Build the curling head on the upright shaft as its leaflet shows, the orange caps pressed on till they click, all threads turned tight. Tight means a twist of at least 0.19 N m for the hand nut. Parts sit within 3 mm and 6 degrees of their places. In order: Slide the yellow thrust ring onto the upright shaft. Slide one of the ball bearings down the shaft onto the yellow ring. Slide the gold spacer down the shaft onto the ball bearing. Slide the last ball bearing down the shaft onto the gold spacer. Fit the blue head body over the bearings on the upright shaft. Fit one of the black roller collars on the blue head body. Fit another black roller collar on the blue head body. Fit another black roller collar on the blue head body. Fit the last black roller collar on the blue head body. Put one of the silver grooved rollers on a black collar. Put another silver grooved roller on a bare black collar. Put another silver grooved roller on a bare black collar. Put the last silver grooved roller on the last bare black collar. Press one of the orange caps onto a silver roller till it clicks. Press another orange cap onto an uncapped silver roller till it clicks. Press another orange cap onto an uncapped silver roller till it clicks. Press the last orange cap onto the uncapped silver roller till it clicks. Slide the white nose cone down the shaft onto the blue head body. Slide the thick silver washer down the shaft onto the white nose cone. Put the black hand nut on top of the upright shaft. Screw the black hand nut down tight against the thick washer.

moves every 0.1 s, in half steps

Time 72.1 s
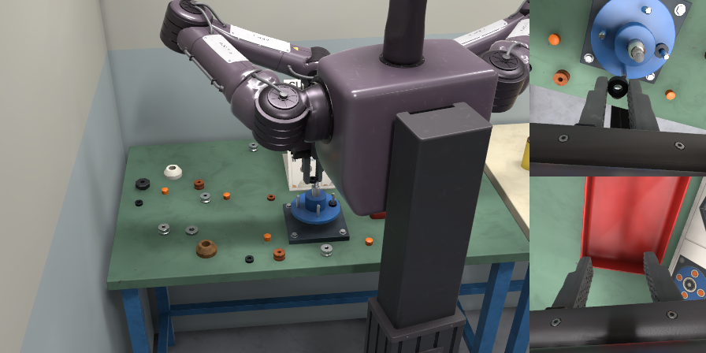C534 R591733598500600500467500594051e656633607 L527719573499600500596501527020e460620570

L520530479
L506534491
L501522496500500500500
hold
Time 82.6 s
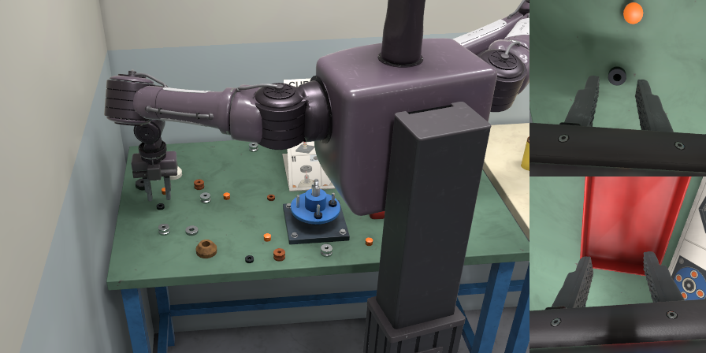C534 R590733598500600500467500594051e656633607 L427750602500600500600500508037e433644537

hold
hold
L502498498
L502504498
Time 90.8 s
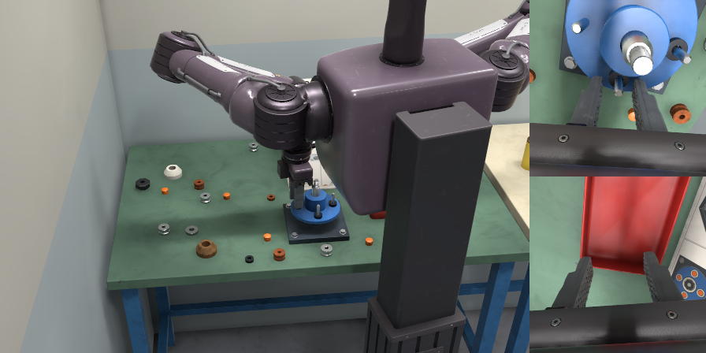C534 R591733598500600500467500594051e656633607 L515739580500600500526500403030e452635567

L441508478500478500500e454496448
L426518466500468500500e443506428
L427518452500464500500e438528409
L438516431500464500500e441536399
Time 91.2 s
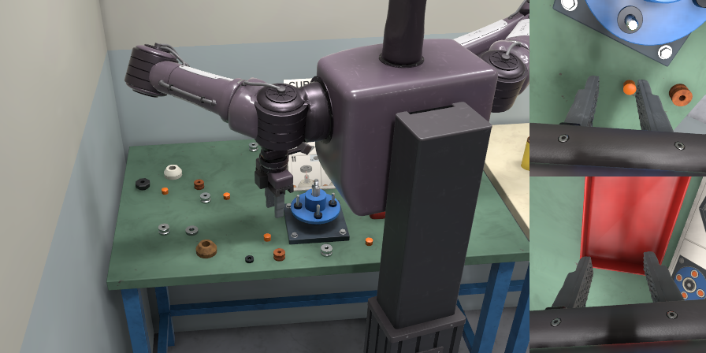C534 R590733598500600500467500594051e657633607 L501742573500600500547500412037e440638551

L452514419500464500500e449540390
L457512416500462500500e461536378
L460512419500464500500e470530370
L467512430500472502500e486520386
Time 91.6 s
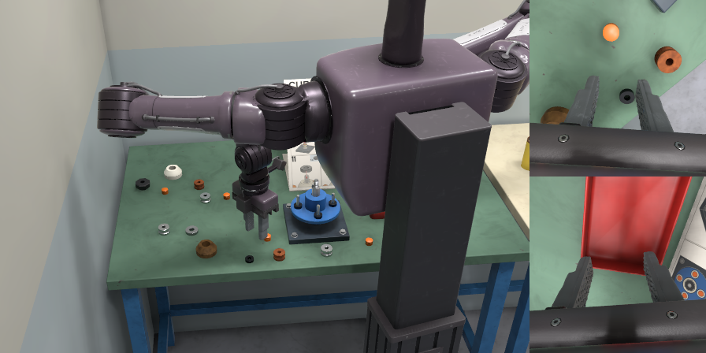C534 R590733598500600500467500594051e656633607 L490745555501600500570499428037e431646523

Re498500502 L474514447500480502500e497512417
L485524469
L494524489
L499512496
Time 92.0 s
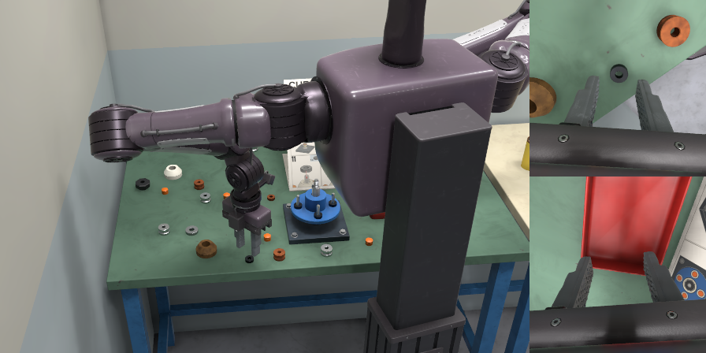C534 R590733598500600500467500594051e656633607 L486750548500600500576500435037e430648511

hold
hold
hold
hold
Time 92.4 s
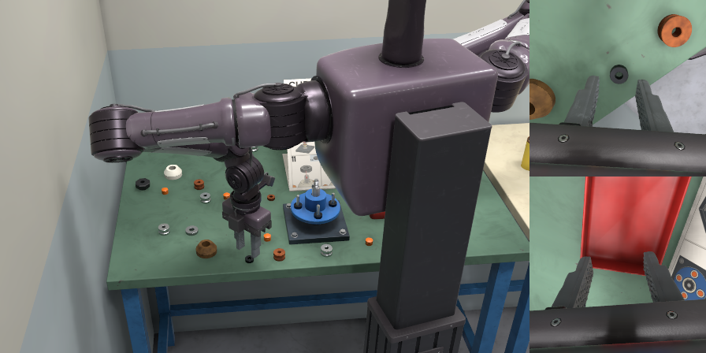C534 R590733598500600500467500594051e656633607 L486750548500600500576500435037e430648511

L502498500
hold
L502500498
hold
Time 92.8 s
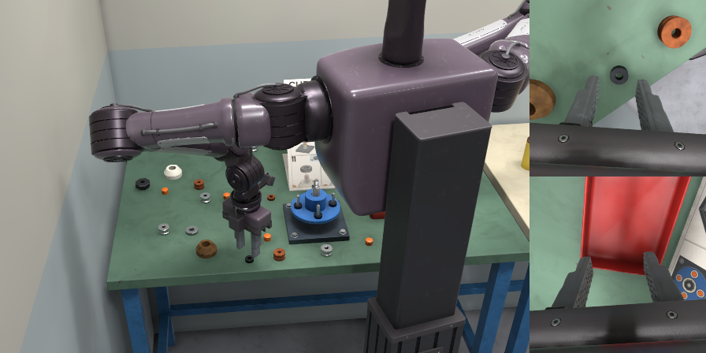C534 R590733598500600500467500594051e656633607 L487750548500600500576500435037e430648511

hold
L502514498
L504528499
L504528499
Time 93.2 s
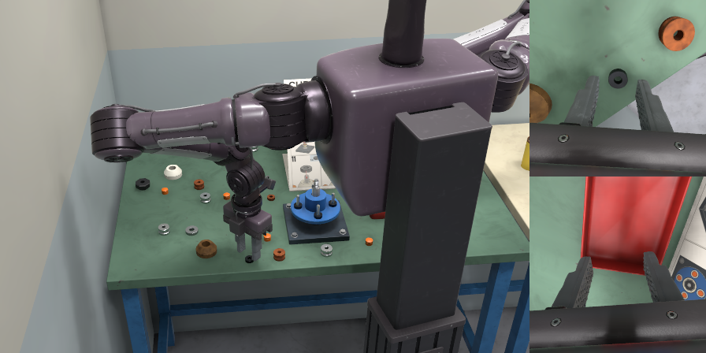C534 R590733598500600500467500594051e656633607 L487754548500600500576500435037e430649513

L502522498502500500494
L500512498
L501504496
L502502498
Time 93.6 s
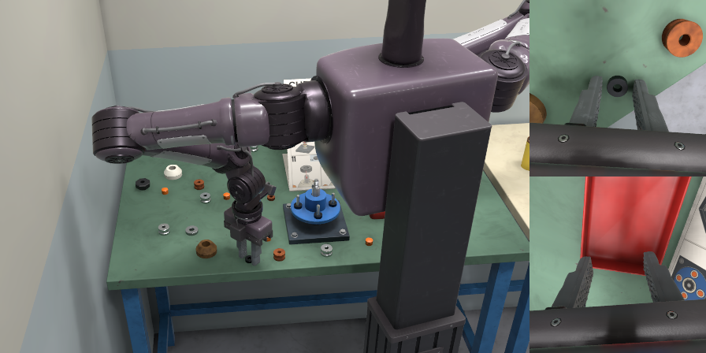C534 R590733598500600500467500594051e656633607 L487757548500600500576500435031e430650514

L502500500500500500494
hold
L500498498500500500494
hold
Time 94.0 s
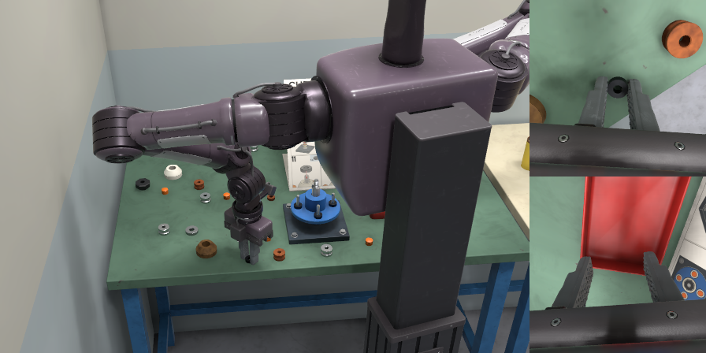C534 R590733598500600500467500594051e656633607 L487757548500600500576500435020e430650514

L500500498500500500494
hold
L502498498500500500494
hold
L502496500
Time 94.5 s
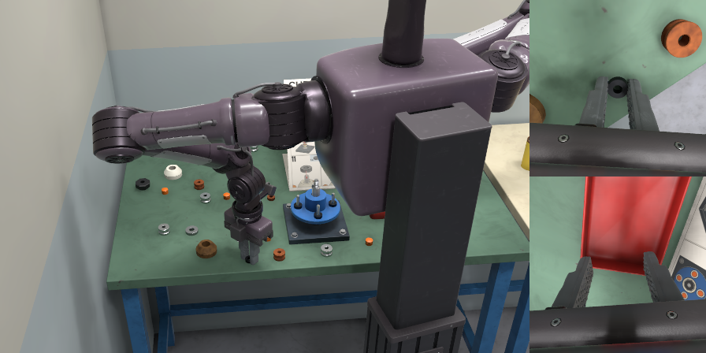C534 R590733598500600500467500594051e656633607 L487757548500600500576500435019e430650514

L504478503
L509458508500498500500
L523448522500492500500
L538444539500484500500
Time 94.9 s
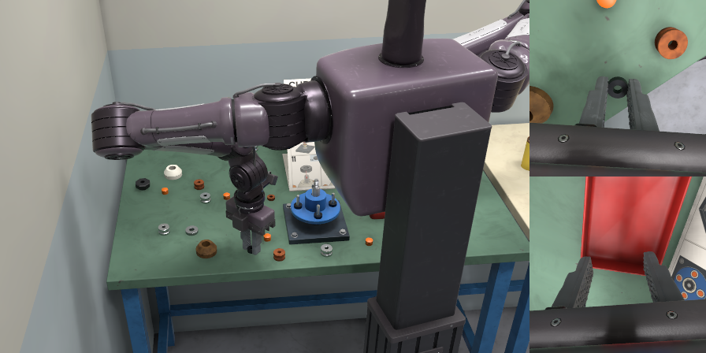C534 R590733598500600500467500594051e656633607 L488751549500600500577500436019e430649517

L549442550500478502500
L552438555498474502500e523480619
L554436557498472500500e532456615
L554436555500474500500e542434606
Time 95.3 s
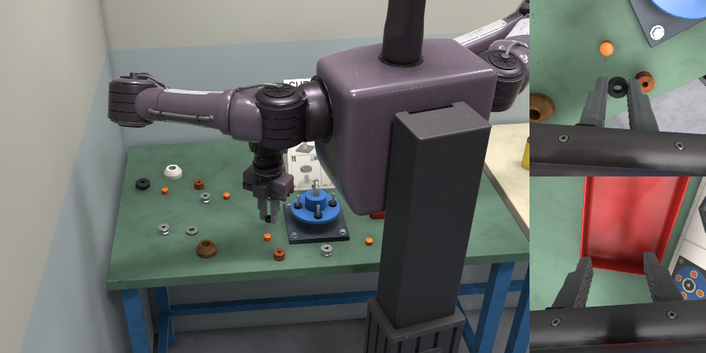C534 R590733598500600500467500594051e656633607 L501736563500600500588500452019e435644541

L554438553500474500500e550424593
L556440556500472500500e552424577
L555446560500472500500e560428566
L559454564500474500500e559446560
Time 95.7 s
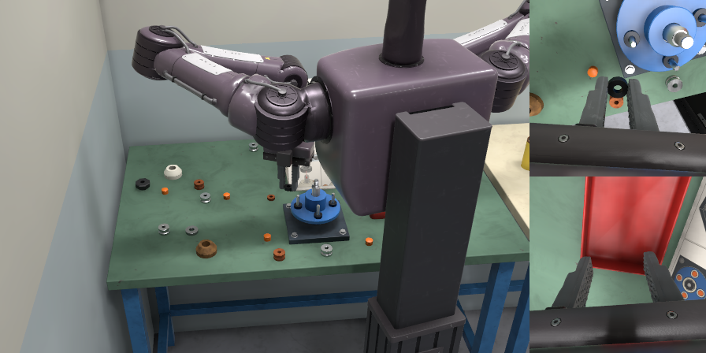C534 R591733598500600500467500594051e656633607 L513723576500600500596500472019e447627560

L562472567500474498500e566464557
L561488564502476498500e567468551
L546506552502484500500
L533518534502490500500
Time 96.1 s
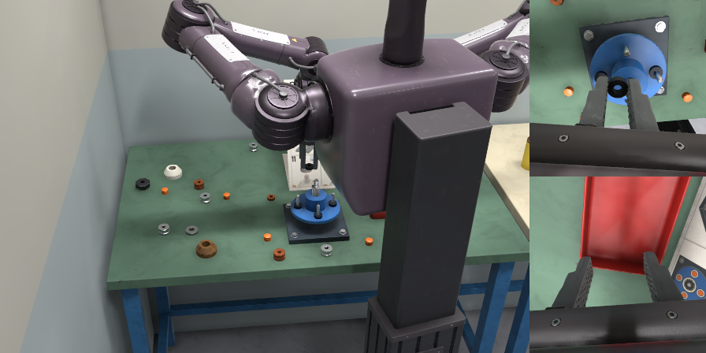C534 R591733598500600500467500594051e656633607 L525720590499600500599501488019e461620571

L516528515
L502532502
L498522498
hold
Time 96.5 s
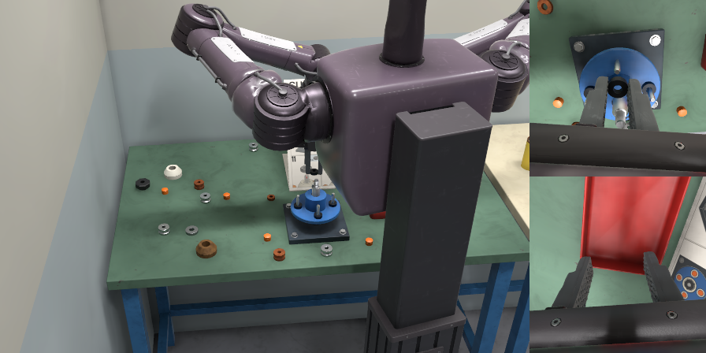C534 R591733598500600500467500594051e656633607 L528726592500600500600500490019e464624575

hold
hold
hold
hold
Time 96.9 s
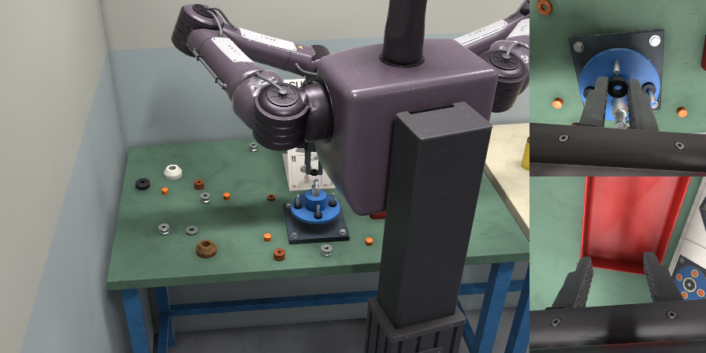C534 R591733598500600500467500594051e656633607 L528726592500600500599500490019e464624575

L496498497
hold
hold
hold
L498522498
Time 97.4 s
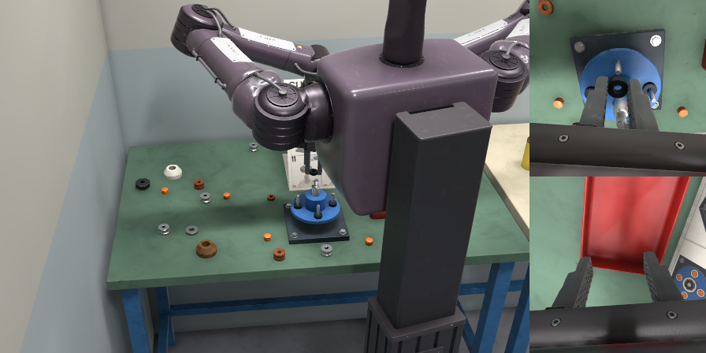C534 R591733598500600500467500594051e656633607 L527726592500600500599500490019e464624575

L498542498
L498538498
L498528498
L500530498
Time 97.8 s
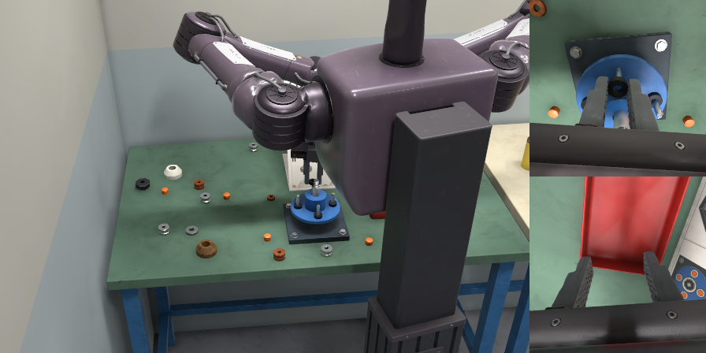C534 R591733598500600500467500594051e656633607 L527733592500600500599500490019e465629576

L501534496
L499536496
L498534498e507516507
L498522498
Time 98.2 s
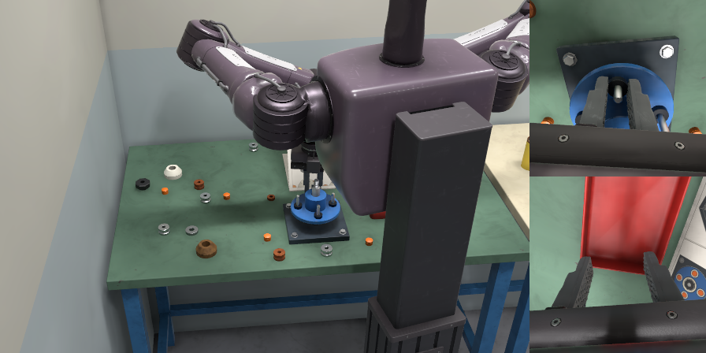C534 R591733598500600500467500594051e656633607 L527742592500600500600500490019e466634578

hold
hold
L498500498500500500511
hold
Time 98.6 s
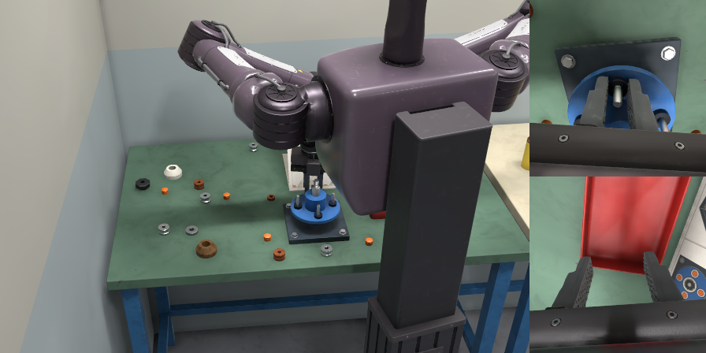C534 R591733598500600500467500594051e656633607 L527743592500600500599500490019e466634578

hold
hold
L500494498
L500468498
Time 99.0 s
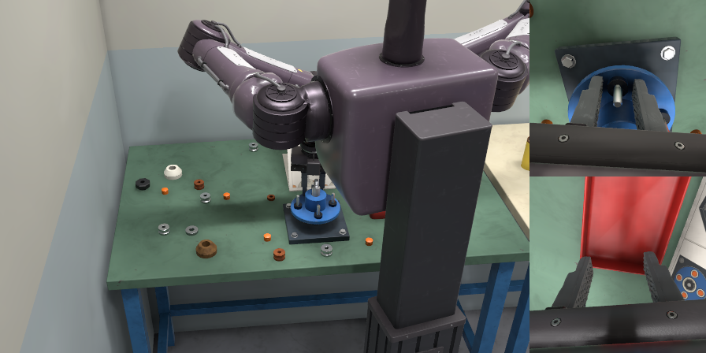C534 R591733598500600500467500594051e656633607 L527742592500600500599500490030e466634578

L498442498
L488434500
L473442504500500500514
L450470508500498500500
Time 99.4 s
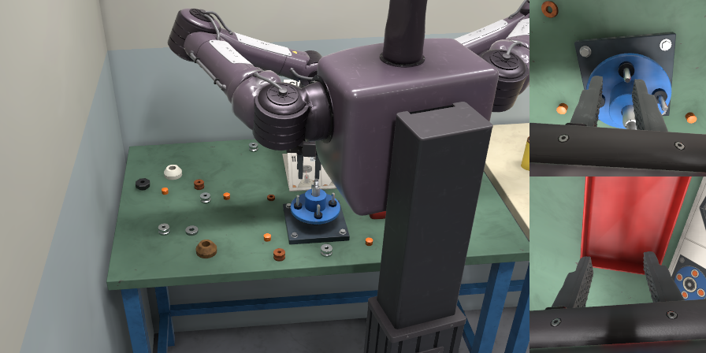C534 R591733598500600500467500594051e656633607 L523729593500600501599500490030e462627574

L427500513500496500500
L412520518500494498500e450504456
L403530521500494500500
L401532521500494500500
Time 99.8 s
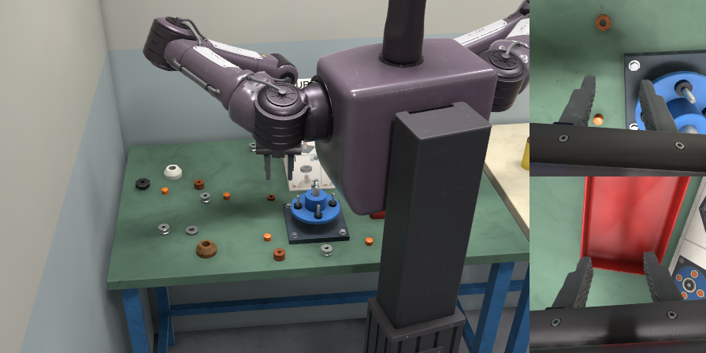C534 R590733598500600500467500594051e656633607 L503734598500600500600500494044e451627564

L402534519500492500500
L401534521500492500500
L401534521500492500500e468530462
L403534521502492500500e473532467
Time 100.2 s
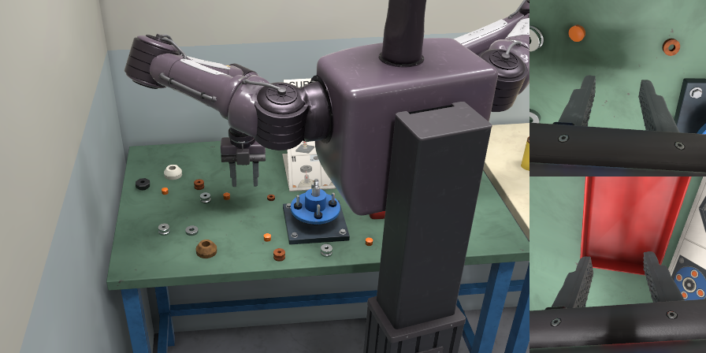C534 R591733598500600500467500594051e656633607 L481742603501600500600499501044e442632555

L403532521502492502500e480532474
L406532519500494502500e485536479
L410530518500494500500e490524486
L431522515502494500500
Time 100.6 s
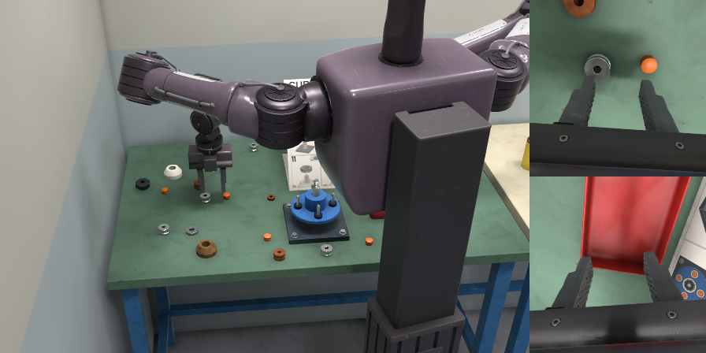C534 R590733598500600500467500594051e656633607 L462748607500600500600500505044e439639549

L456514509
L479506503500498500500
hold
L500498498
hold
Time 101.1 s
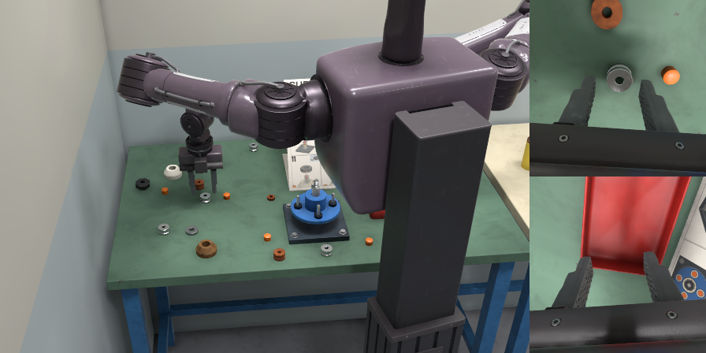C534 R590733598500600500467500594051e656632607 L456750609501600500600499507044e438639549

L502502498
L504514499
L506526499
L504528499
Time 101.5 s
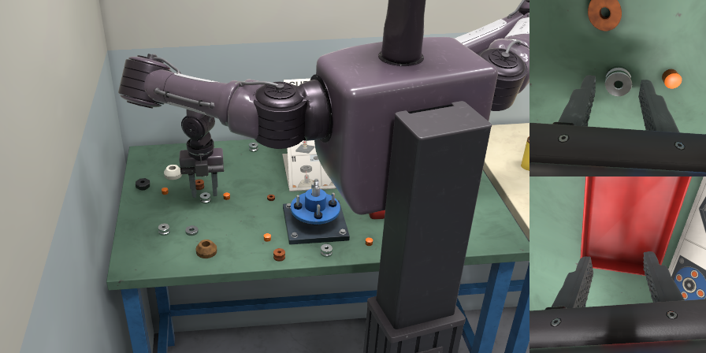C534 R590733598500600500467500594051e656632607 L457754609500600500600500507044e439641550

L502522500502500502494
L500512498
L500506498500500500500
hold
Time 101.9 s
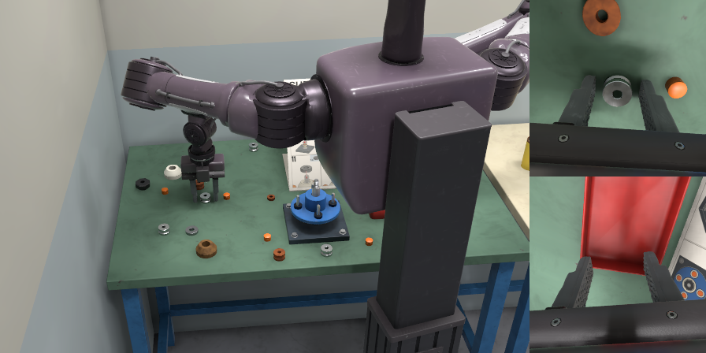C534 R590733598500600500467500594051e656632607 L457757609500600500600500507042e440643551

L502498498500500500494
L502498498500500500494
L500498498500500500494
L500498498500500500494
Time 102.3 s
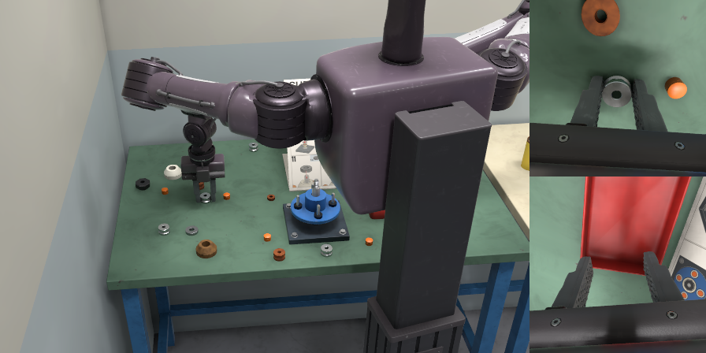C534 R590733598500600500467500594051e656632607 L457757609500600500600500507030e440643552

L500498498502500500494
L500498498502500500494
hold
L500498498500500500494
hold
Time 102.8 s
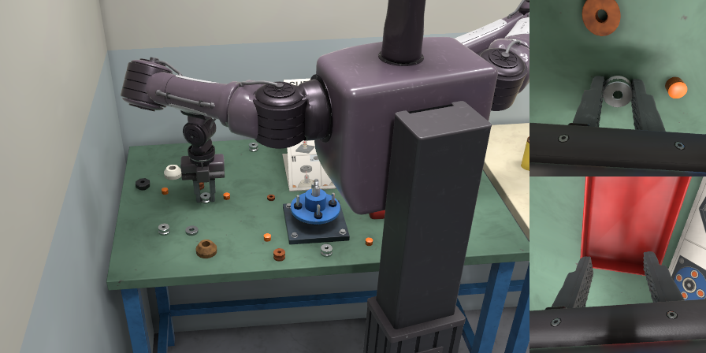C534 R590733598500600500467500594051e656632607 L457757609500600500600500507027e439643551

L502498498
L504498499
hold
hold
hold
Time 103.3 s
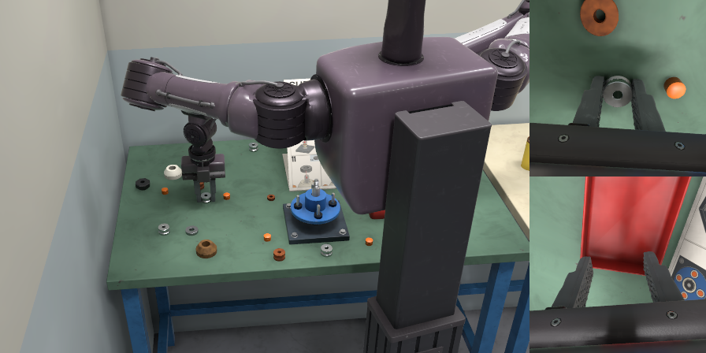C534 R590733598500600500467500594051e656632607 L457757609500600500600500507027e440643551

L505478497
L515458494
L540454490
L565460484
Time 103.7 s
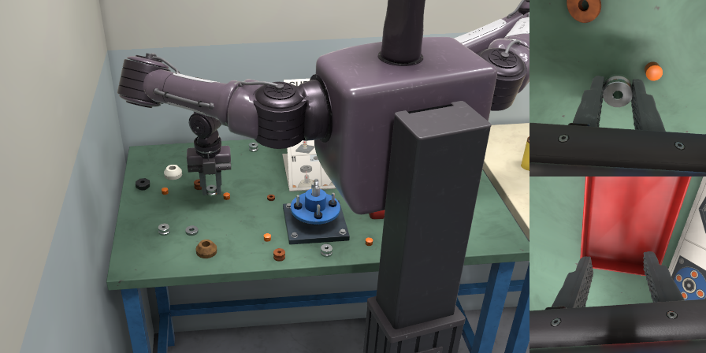C534 R590733598500600500467500594051e656632607 L463750607500600501600500507027e439640549

L582460479
L595458477e515482523
L597458475
L595458475
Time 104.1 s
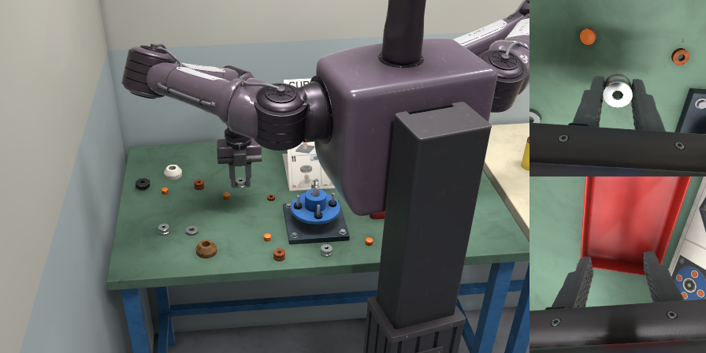C534 R590733598500600500467500594051e656633607 L481742603500600501600500507027e440637552

L595458477
L595458477
L597458477
L597458475e543482549
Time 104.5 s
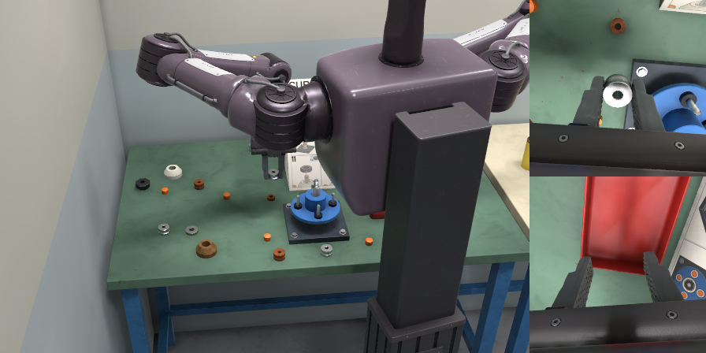C534 R590733598500600500467500594051e656633607 L505731598500600501600500507027e446634561

L595458475e556468554
L591460478e561458550
L578466480e554470541
L561476484
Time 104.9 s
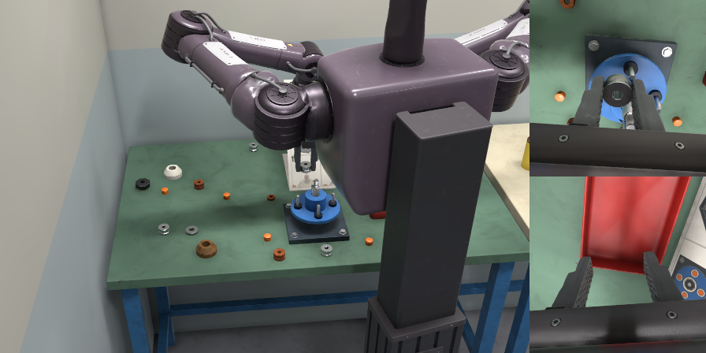C534 R591733598500600500467500594051e656633607 L522724594499600500600500507027e459626571

L534496489
L513512492
L503510496
hold
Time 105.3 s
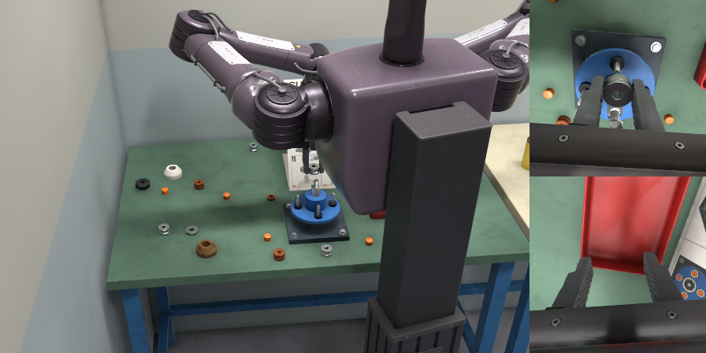C534 R591733598500600500467500594051e656633607 L528725592500600500600500507027e462627574

hold
hold
L499522496
L499542496
L498540498
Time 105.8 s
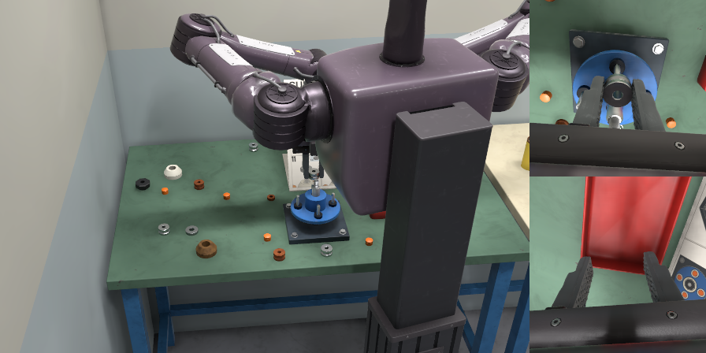C534 R591733598500600500467500594051e656633607 L528730592500600500600500507027e463630575

L498530498
L498526498
L501528496
L500530498
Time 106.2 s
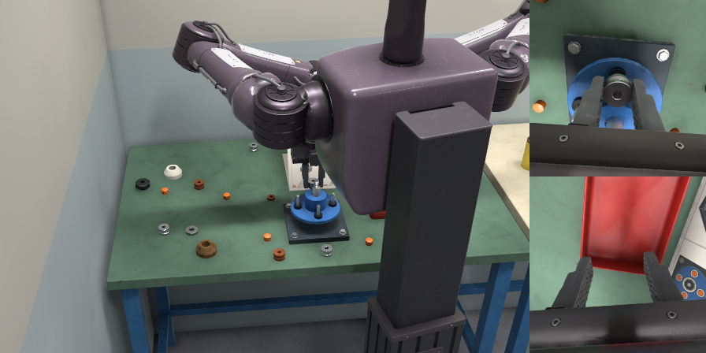C534 R591733598500600500467500594051e656633607 L528737592500600500600500507027e464635577

L500530498
L500518498
L500504498
hold
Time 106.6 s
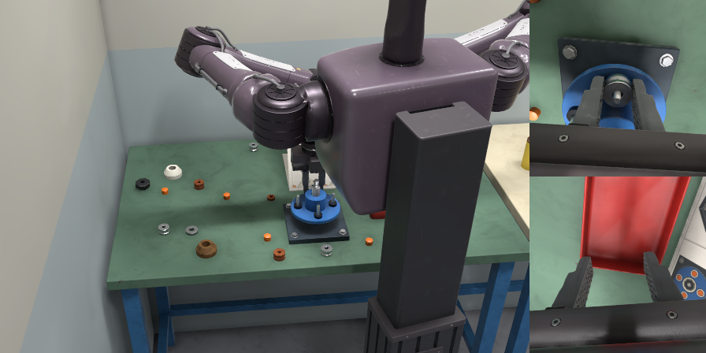C534 R591733598500600500467500594051e656633607 L528741592500600500600500507027e464637577

hold
L498500498500500500510
hold
hold
hold
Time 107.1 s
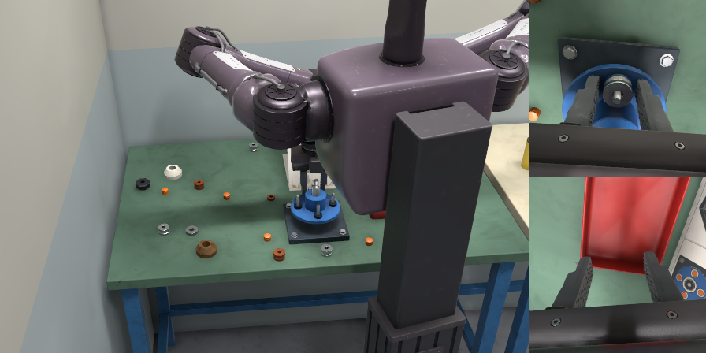C534 R591733598500600500467500594051e656633607 L528741592500600500600500507037e464637577

hold
hold
L501484496
L499456496e495470493
L488444496e488460486
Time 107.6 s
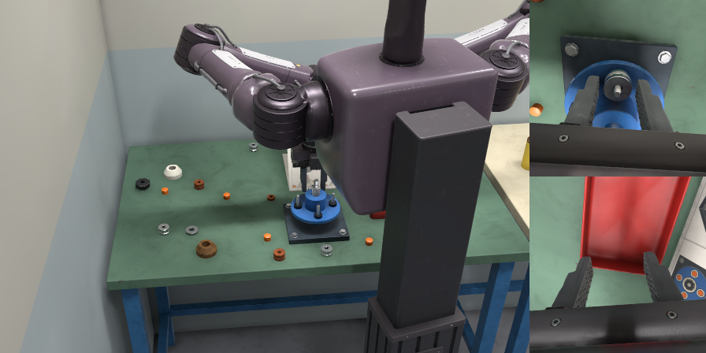C534 R591733598500600500467500594051e656633607 L528737592500600500600500507037e464634577

L473452494
L447474487500492500507
L420498483500480500500
L402512482500470500500
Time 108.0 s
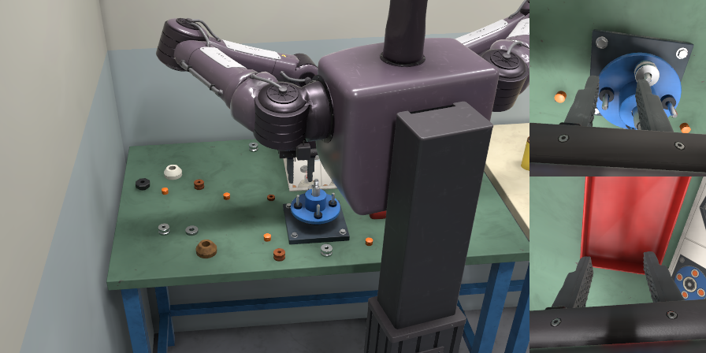C534 R591733598500600500467500594051e656633607 L516731590500600500599500514037e454630568

L396518481500466500500
L396520479500464500500
L396520477500464500500e445510412
L396518479500464500500
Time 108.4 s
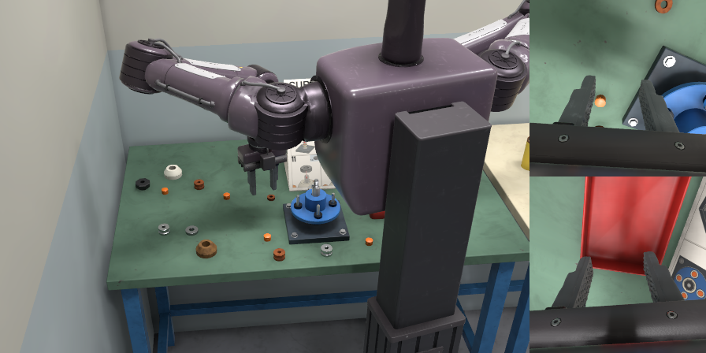C534 R590733598500600500467500594051e656633607 L493735586500600500591500541044e439633548

L396518481500464500500
L398518482500464502500
L398518480500464502500e477528417
L398518480500464500500e484526422
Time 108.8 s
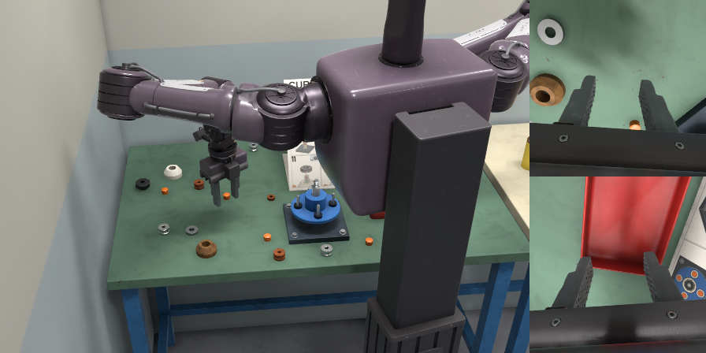C534 R590733598500600500467500594051e657633607 L473739583500600500579500562044e431638528

L396520479500464500500
L398518482500464502500
L398518480500464502500
L406518483500468502500
